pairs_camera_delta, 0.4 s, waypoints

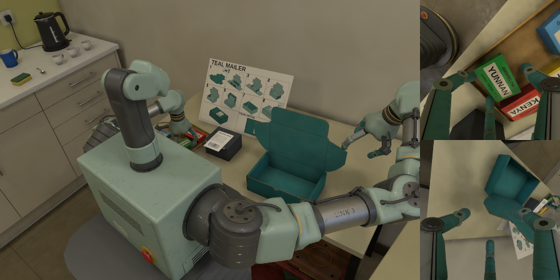R 458 12 1019, -22 49 84, -71 -67 21, 80, tips 0 -48 147, 42 24 147, -42 24 147. L -116 24 1448, 10 77 63, -61 -45 65, 77, tips 0 68 147, 31 -18 147, -31 -18 147. Base. Camera 951, -11 -77 -63

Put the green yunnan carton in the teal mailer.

R: position x=+0 y=+0 z=+1 rotation rx=+0.0 ry=-0.1 rz=+0.1 grip=-1 thumb thumb_x=+0 thumb_y=+1 thumb_z=+1 index index_x=+1 index_y=+0 index_z=+0 middle middle_x=-1 middle_y=+0 middle_z=+0 | L: position x=+0 y=+2 z=+1 rotation rx=-0.1 ry=-0.4 rz=-0.3 grip=-6 thumb thumb_x=+0 thumb_y=-10 thumb_z=+1 index index_x=+0 index_y=-1 index_z=+0 middle middle_x=+0 middle_y=+0 middle_z=+0 | base forward=+0 left=+0 turn_left=+0.0
